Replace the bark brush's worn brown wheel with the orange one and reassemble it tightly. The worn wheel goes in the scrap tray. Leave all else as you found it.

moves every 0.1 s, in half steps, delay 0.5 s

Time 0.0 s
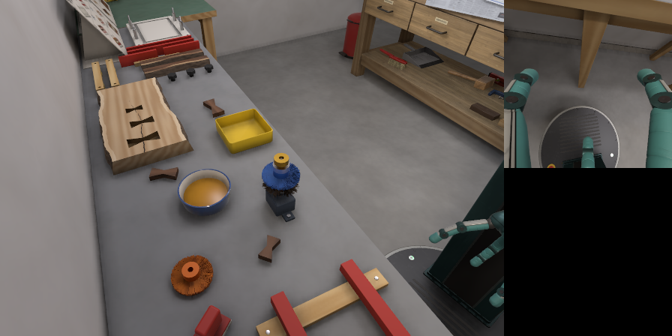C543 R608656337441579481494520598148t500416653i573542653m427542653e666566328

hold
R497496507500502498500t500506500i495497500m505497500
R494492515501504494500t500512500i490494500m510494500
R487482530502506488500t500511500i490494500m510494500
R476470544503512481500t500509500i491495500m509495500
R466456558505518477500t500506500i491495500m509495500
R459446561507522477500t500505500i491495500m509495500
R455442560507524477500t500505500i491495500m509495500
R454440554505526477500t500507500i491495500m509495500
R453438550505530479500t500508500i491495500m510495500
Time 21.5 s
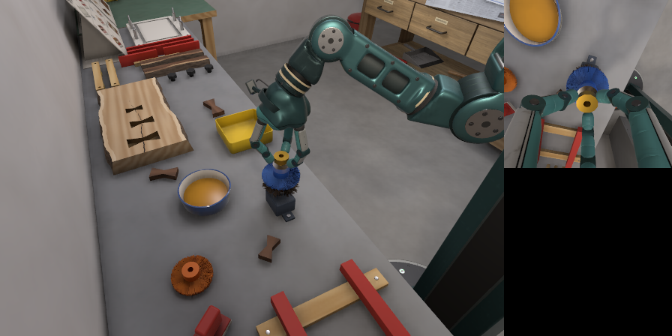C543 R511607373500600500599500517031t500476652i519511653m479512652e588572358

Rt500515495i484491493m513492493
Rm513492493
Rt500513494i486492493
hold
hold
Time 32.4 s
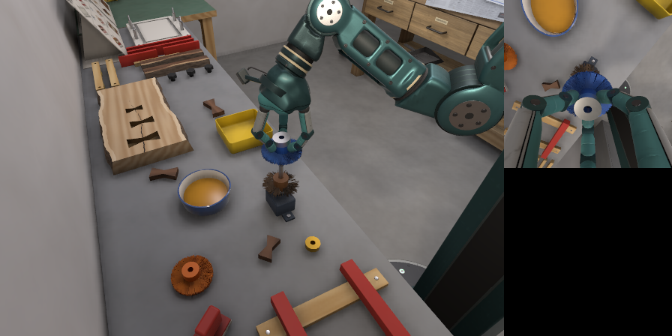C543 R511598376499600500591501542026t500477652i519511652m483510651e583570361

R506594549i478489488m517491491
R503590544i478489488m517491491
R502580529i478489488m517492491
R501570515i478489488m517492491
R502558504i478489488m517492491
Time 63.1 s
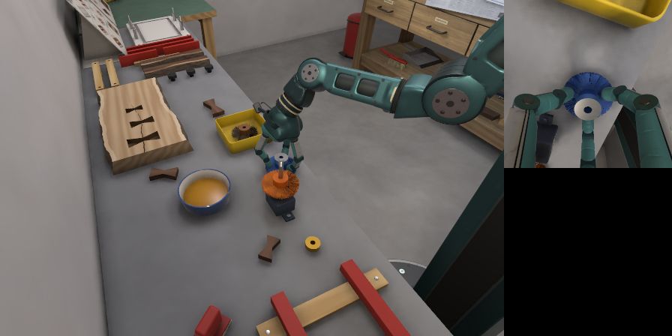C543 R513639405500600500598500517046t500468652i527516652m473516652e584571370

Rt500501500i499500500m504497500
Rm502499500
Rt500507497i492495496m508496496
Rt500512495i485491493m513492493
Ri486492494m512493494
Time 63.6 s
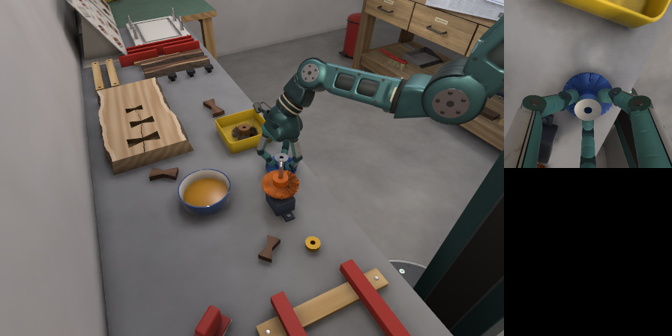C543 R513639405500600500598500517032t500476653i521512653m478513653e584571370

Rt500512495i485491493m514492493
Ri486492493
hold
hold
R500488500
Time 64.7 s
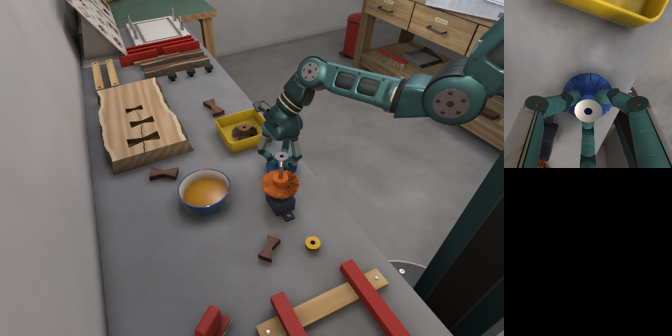C543 R513636405500600500598500517027t500479652i519511652m481511652e584572369

R496412455
R495412448499500498500
R494414447
R493428438
R493446429
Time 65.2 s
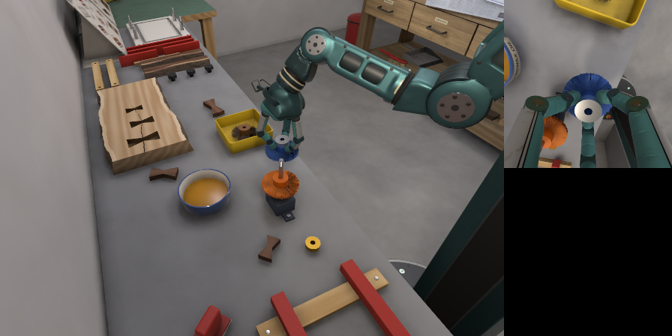C543 R513617400499600500598501517026t500479652i519511652m481511652e585572367

R492478427
R492506431
R495520453
R499522478
R501514493
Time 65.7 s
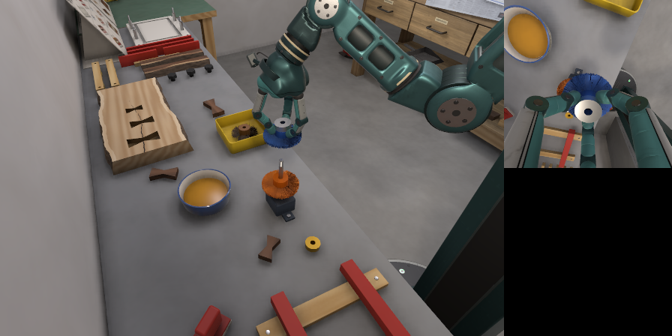C543 R511597384500600500599500517026t500479652i519511652m481511652e581572363

hold
hold
R500504500
R500510500
R500514500
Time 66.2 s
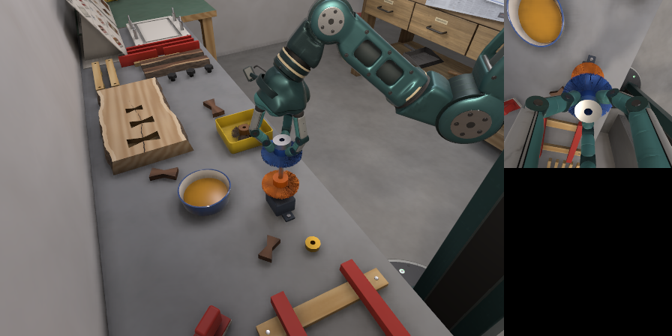C543 R510600374500600500598500517026t500479652i519511652m481511652e583573359

R499514503
R501516502
R500520500
R500522500
R500520500
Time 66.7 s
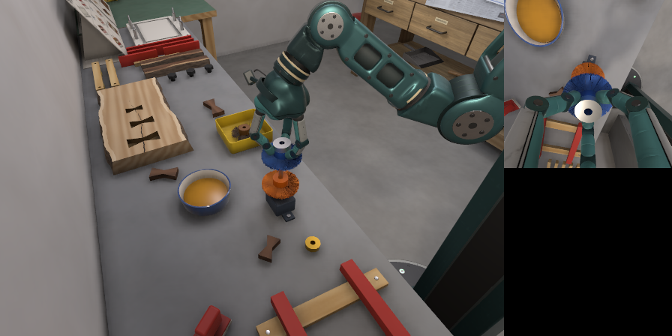C543 R510602374500600500599500517026t500479652i519511652m481511652e584573359

R502514499
hold
hold
R500498500
hold
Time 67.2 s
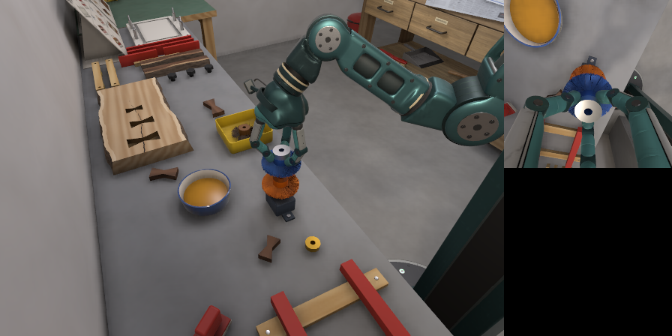C543 R510607374500600500598500517026t500479652i519511652m481511652e586574358

hold
R500504500
R500510500
R500516500
R500518500
R500520500
R500520500
R500518500
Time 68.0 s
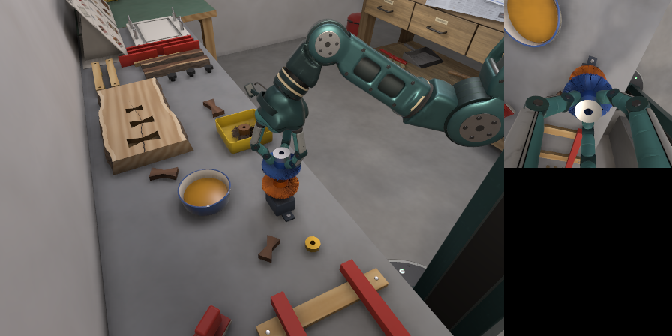C543 R510608374500600500598500517026t500479652i519511652m481511652e587574358

R500512500
R500506500
hold
hold
Rt500512495i485492493m515491492
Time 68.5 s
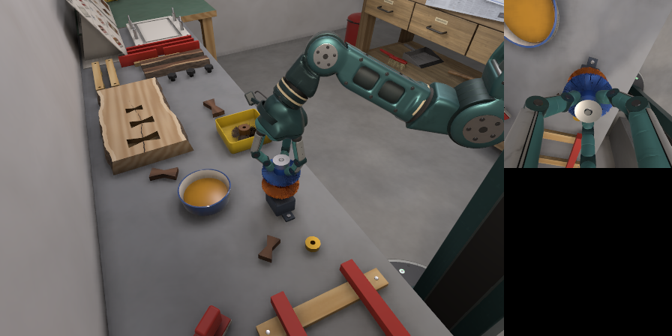C543 R510614374500600500598500517026t500479652i519511652m481511652e588575358

Rt500504499i495497498m505497498
Rt500499500i501500500m499500500
Rt500499500
Rt500498500i501501500m499501500
Rt500498500i502501500m499501500
Rt500494500i505503500m495503500
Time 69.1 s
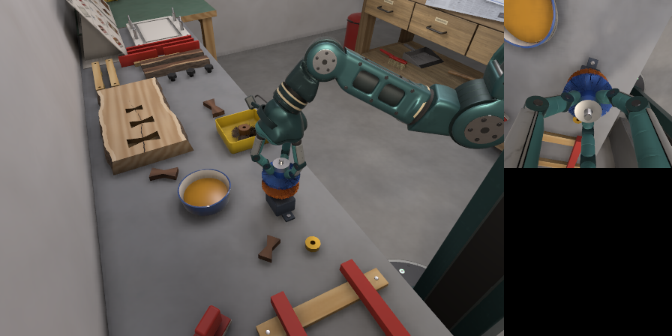C543 R510615374500600500598500517027t500479652i519511652m481511652e588575357

Rt500492500i507504500m493504500
Rm494503500
hold
hold
Rt500499500
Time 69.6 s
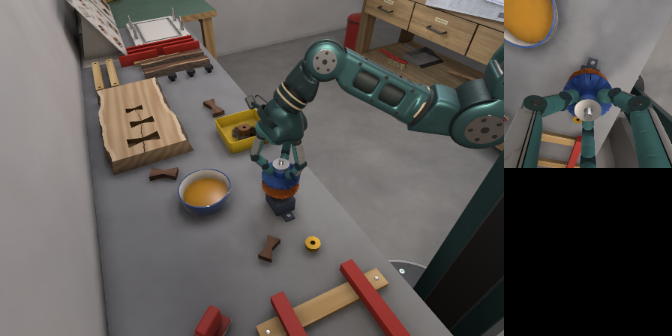C543 R510615374500600500598500517033t500476653i521512653m478513653e588575358

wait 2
R500490500t500499500i501501500m499500500
R500478500
R500462500
R501448497
R505444488502496504500
R512448475501494506500
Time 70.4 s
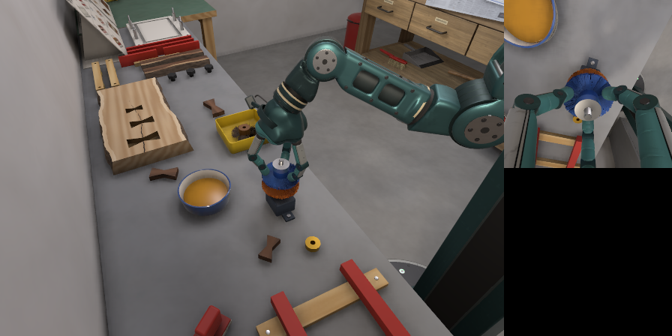C543 R510615374500600500598500517048t500468653i528516653m472516653e588575358

R526462452502488508500
R537478430502482508500
R540512423500480504500
R536544428498482501500
R530566438498486496500
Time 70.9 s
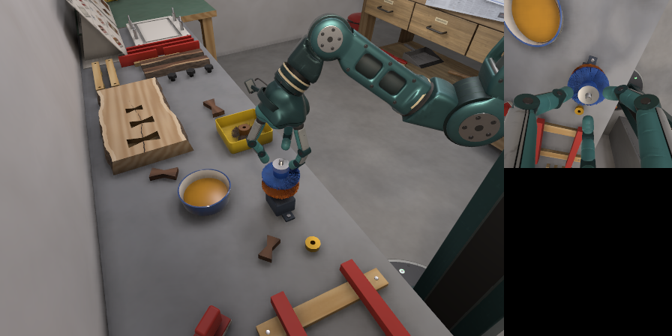C543 R511603372498600501598502519050t500467653i529517653m471517653e587574357

R526578447499488494500
R522586456499488494500
R518586463499490494500
R513580474499494494500
R506570485
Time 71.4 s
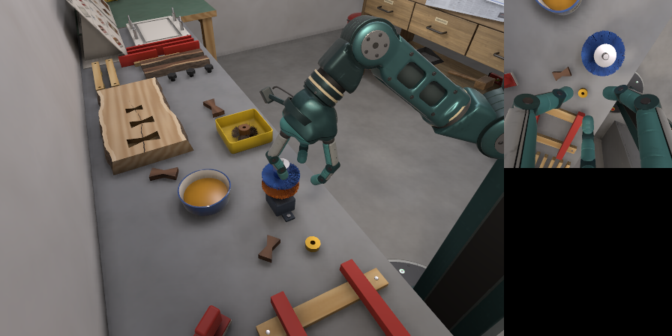C543 R520605354493600501594506534050t500467653i529517653m471517653e601577352

R503552494
R502532499500498500500
R500514500
hold
hold
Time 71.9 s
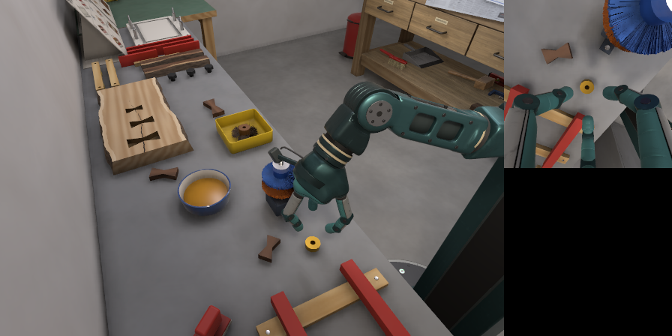C543 R525625345499600500591500541050t500467653i529517653m471517653e606578351

hold
hold
R500510500t500501500i499500500m501500500
R503522501t500503500i497498500m503499500
R503532501t500505498i494497498m506497498
R502536499t500502500i498499500m502499500
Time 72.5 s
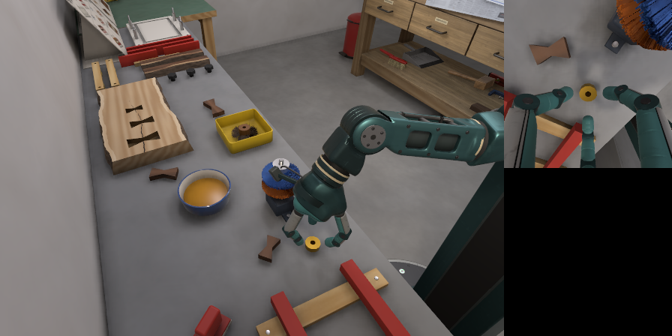C543 R525633344500600500591500542050t500467653i529517653m471517653e607578351

R500530500
R500520500
hold
hold
hold
Rt500506500i495497500m504497500
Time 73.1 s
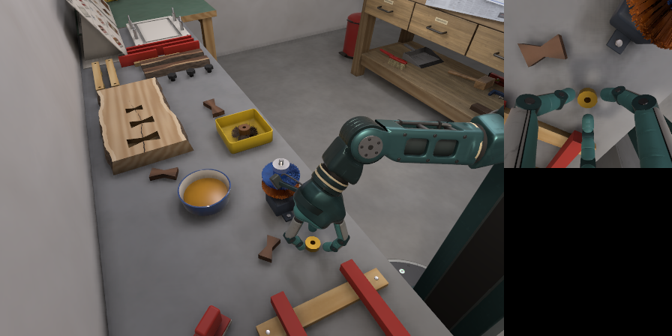C543 R526640344500600500591500542042t500471652i525515652m475515652e607578351

hold
Rt500506500m505497500
Rt500506500i495497500m505497500
Rt500506500i495497500m505497500
Rt500506500i495497500m505497500
Rt500502499i498499499m502499499
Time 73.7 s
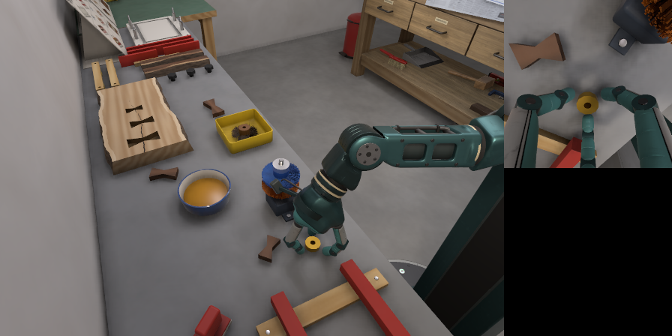C543 R526642344500600500591500542042t500471653i525515653m474515653e607578351

Rt500508496i490494495m509495495
Rt500514493i483490490m517490490
Rt500517491i479488487m521488488
Ri479488488
Ri480489489m519489489
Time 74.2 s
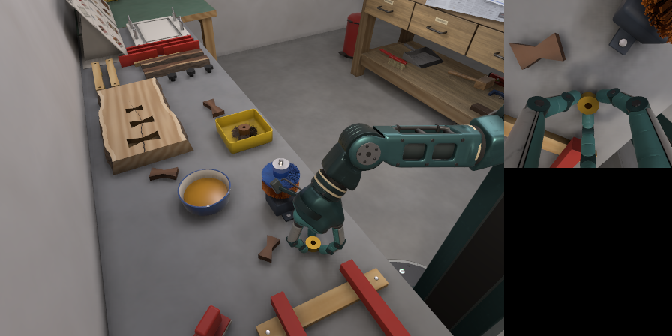C543 R526642344500600500591500542028t500479653i520511653m480511653e607578351

hold
hold
R500488500
R500476500
R500458500
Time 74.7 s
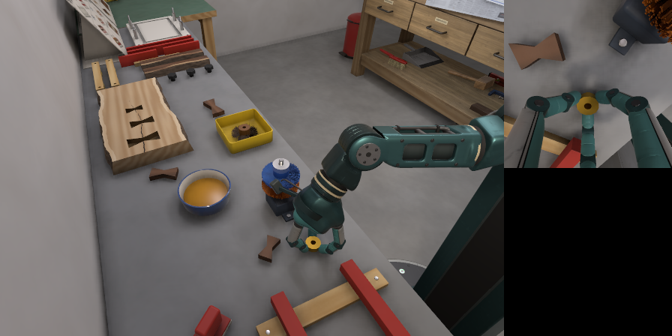C543 R526642344500600500591500542025t500480652i518510652m482510652e607578351

R500444500
R499434503
R497430506501496502500
R490420519500490504500
R485412531501482506500
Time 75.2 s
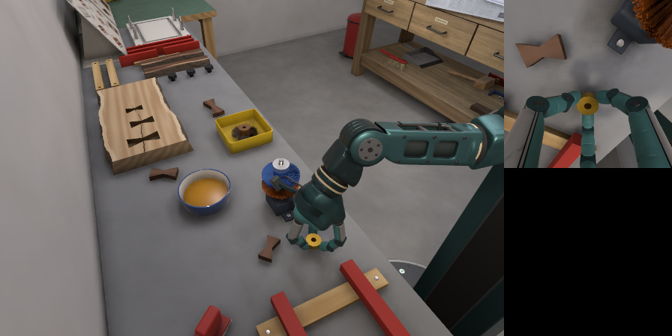C543 R526637344500600500591500542025t500480652i518510652m482510652e608578351

R480410543501476506500
R478414551501470506500
R474422557502468504500
R471436559504466500500
R470458562504464498500
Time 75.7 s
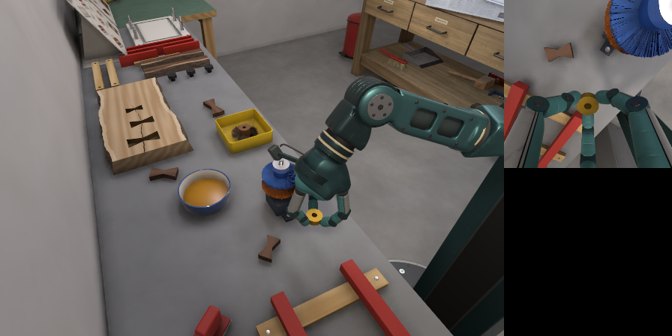C543 R524619347497600500588503547025t500480652i518510652m482510652e606578351

R472482561503464496500
R474498553501470493500
R478504544501474490500
R485508531500482491500
R492508518499490494500
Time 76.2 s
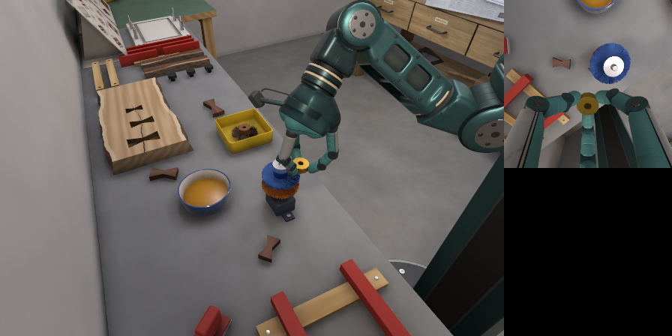C543 R517598363493600501568504573025t500480652i518510652m482510652e587574358

R498504508
R501500502500498500500
hold
hold
R495508498
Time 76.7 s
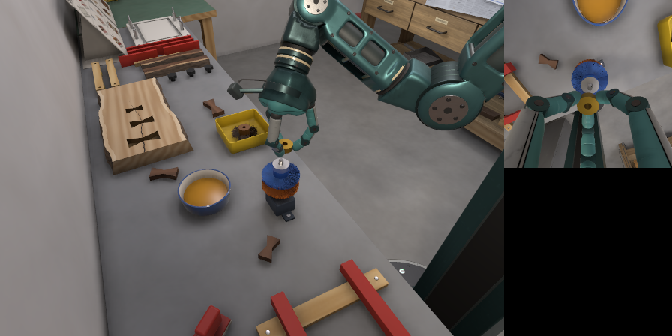C543 R512599373499600500553500585025t500480652i518510652m482510652e577570364

R491516500
R493518499
R496518500
R497518499
R500516500
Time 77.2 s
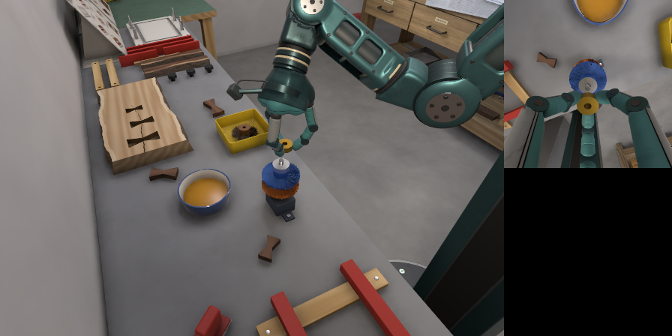C543 R512600374500600500551500586025t500480652i518510652m482510652e576570365

R500512500
R500510500
R500510500i481488489m518488489
R500510500i481488489m518488490
R500506500i481488489m518488489
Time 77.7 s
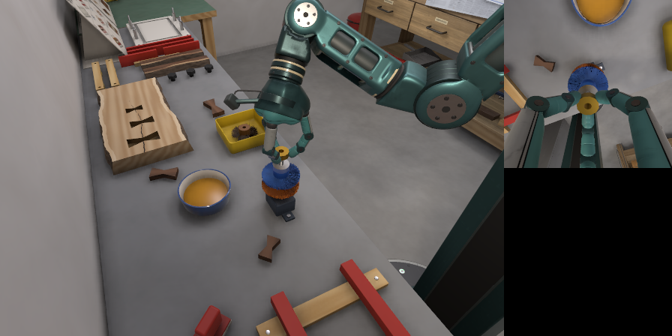C543 R510605374500600500551500586025t500480652i518510652m482510652e576570365

R500502500i481488489m518488489
Ri481488489m518488489
Ri481488489m518488490
R500502500500504500500i481488489m518488490
R500502500500526500500i481488490m518488490
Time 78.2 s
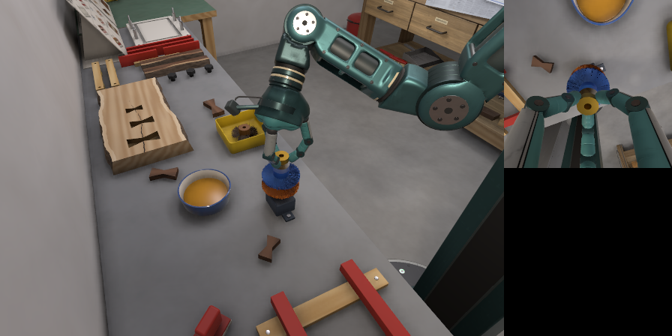C543 R510607374500600500551500586024t500480652i518510652m482510652e577570364

R500502500500550500500i481487490m518488490
R500502500502562499500i481487490m518488490
R500502500502564499500i481487489m518488490
R500502500500564500500i482487489m518488490
R500502500500558500500t500513495i486490493m514491493
R500502500500536500500t500504498i495497498m505497498
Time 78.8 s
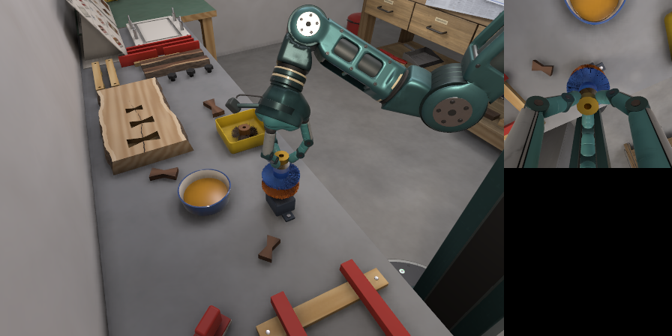C543 R510607374500600500562500579024t500480652i518510652m482510652e578571364

R500502500500514500500t500499500i501500500m499500500
Rt500499500
Rt500498500i501501500m499501500
Rt500498500i502501500m498501500
Rt500494500i505503500m495503500
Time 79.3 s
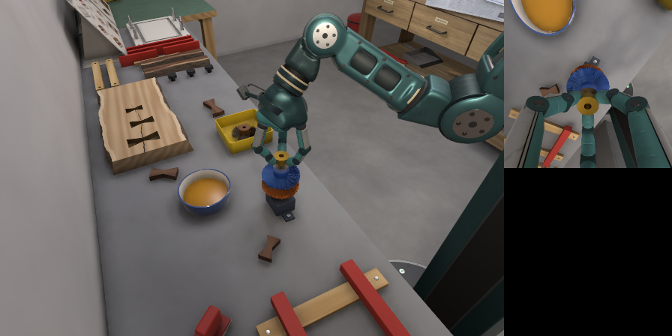C543 R510607374500600500594500535025t500480652i518510652m482510652e585574360

Rt500493500i506504500m493504500
R500500500m495503500
hold
R502500499499498503500t500498500i502501500m498501500
R508504498493484515500t500494500i506503500m495503500
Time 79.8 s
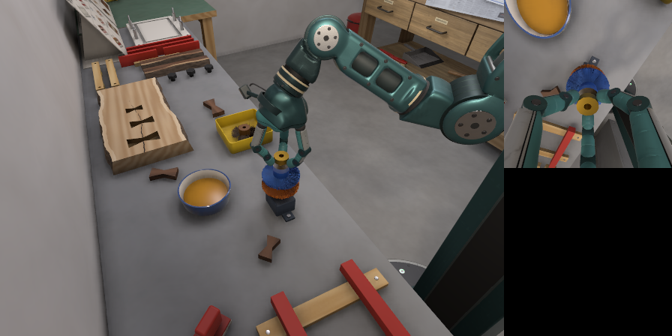C543 R510608374500600500595500533031t500476652i521512652m479512652e585574359

R517508498487470530500
R524512498480462538500
R526512497478462539500
R521510497482472530500
R516506500489482517500
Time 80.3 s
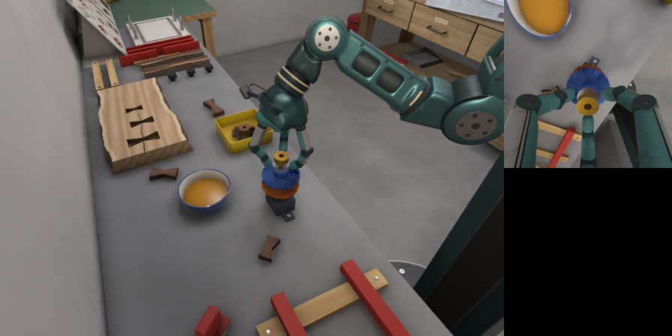C543 R511608373498600499594502535045t500469652i527515653m473515652e586574359

R502504517494490506500
R491502537
R493500554
R504500566
R517500557t500510498
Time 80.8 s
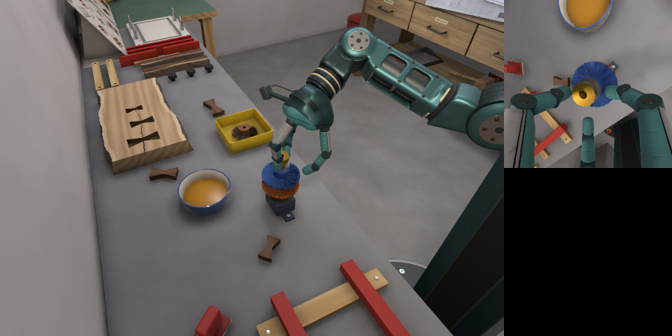C543 R516610372471593479574536557055t500464652i532518653m469518652e598577358

R530500534t500515497
R529498495t500512498
R520498462t500504499
R506502440t500498501
R492502436t500494502
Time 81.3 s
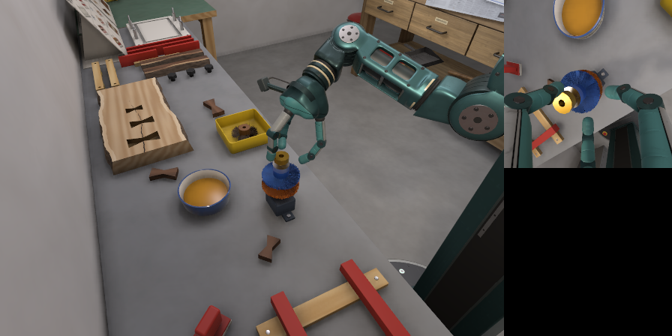C543 R515611384471593477572537558060t500457654i532518653m469518652e594575365

R480504447t500486504
R469504469t500481505
R471502505t500486503
R480500538t500497501
R495500557t500503499
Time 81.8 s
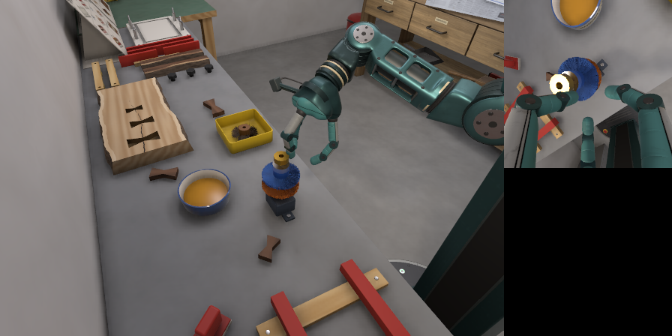C543 R521610376471593476572537558046t500478648i532518653m469518652e600577359

R507498562t500505499
R518498549t500511498
R529500528t500515498
R528500494t500511498
R519498464t500504499
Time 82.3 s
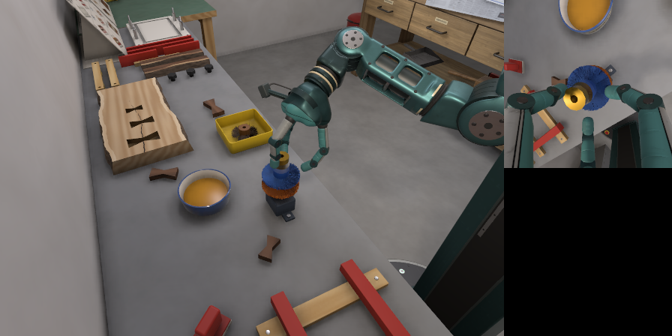C543 R515611379471593476572537558062t500454654i532518653m469518652e595576362

R507500442t500498500
R496502434t500493502
R483504443t500486504
R468504467t500481506
R468502504t500485503
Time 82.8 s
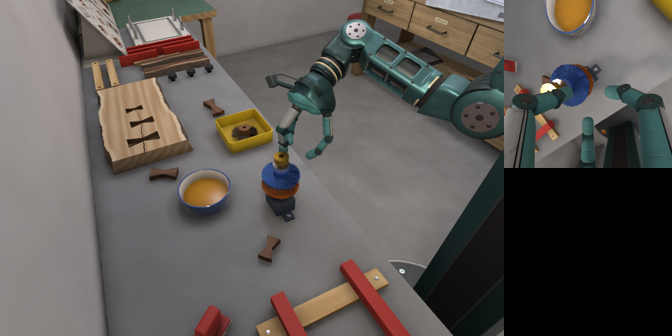C543 R519611384471593477572537558053t500468652i532518653m469518652e596576364

R480502538t500497500
R495500557t500503499
R508498561t500505499
R520498549t500511498
R529500528t500514498
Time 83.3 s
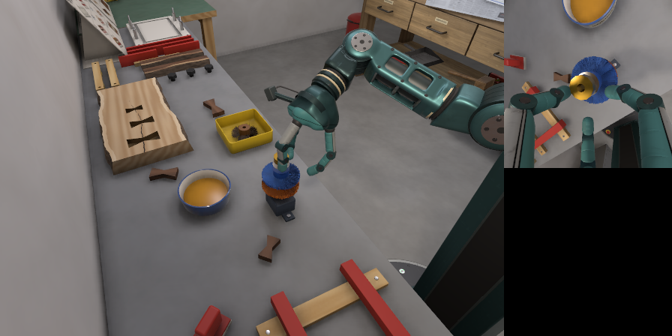C543 R516611373471593477572537558058t500460653i532518653m469518652e598576359

R528500494t500511498
R519498464t500504500
R505500443t500499500
R494502435t500493502
R483504443t500486504
